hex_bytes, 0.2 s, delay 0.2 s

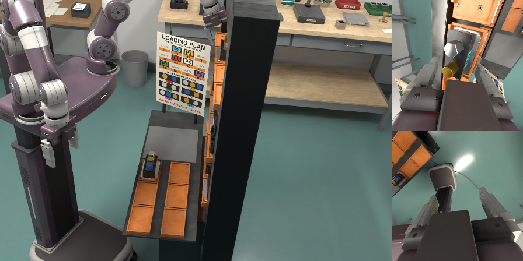R -348 879 1000, 0 100 1, -47 1 -88, 94. L 168 756 1643, 42 91 -2, -91 42 5, 84. Base. Camera 1399, 4 60 80, 100 -7 0

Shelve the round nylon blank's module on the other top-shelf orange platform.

8067FC80180080080000080197C70880080080019E800800800
